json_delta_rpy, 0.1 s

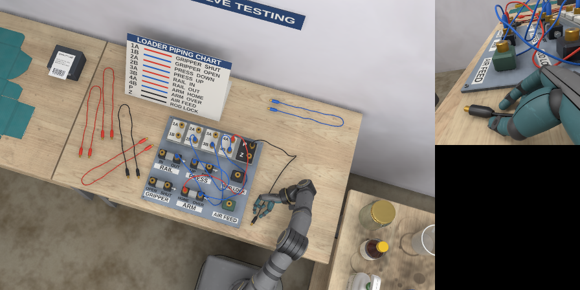R 383 45 1, -80 24 -55, 29 96 0, 6, tips 14 26 105, 13 52 105, 5 36 62. Base. Camera 33 139 1957, 28 7 -96, 29 -96 2

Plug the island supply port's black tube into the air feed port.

{"arm": {"grip": 0.03, "thumb": {"thumb_x": 0.1, "thumb_y": 5.1, "thumb_z": 0.0}, "index": {"index_x": 0.1, "index_y": -3.6, "index_z": -0.4}}}
